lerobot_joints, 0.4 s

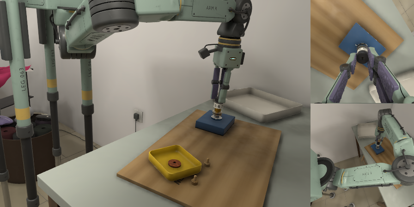R joints 32 109 -85 105 109 -90 31, 664 183 112, 0 0 -100, -68 73 0, 23. Torso joints 590. Base. Camera 917 -552 348, -52 78 -35, 82 58 7
{"j1.pos": 32.4, "j2.pos": 108.7, "j3.pos": -84.8, "j4.pos": 105.3, "j5.pos": 109.5, "j6.pos": -90.1, "j7.pos": 30.8, "grip.pos": 20, "t1.pos": 589.7, "forward.pos": 0.0, "left.pos": 0.0, "turn_left.pos": 0.0}

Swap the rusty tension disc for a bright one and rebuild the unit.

{"j1.pos": 32.5, "j2.pos": 108.7, "j3.pos": -85.1, "j4.pos": 105.4, "j5.pos": 109.5, "j6.pos": -89.7, "j7.pos": 82.3, "grip.pos": 11, "t1.pos": 589.3, "forward.pos": -0.1, "left.pos": 0.0, "turn_left.pos": 0.0}
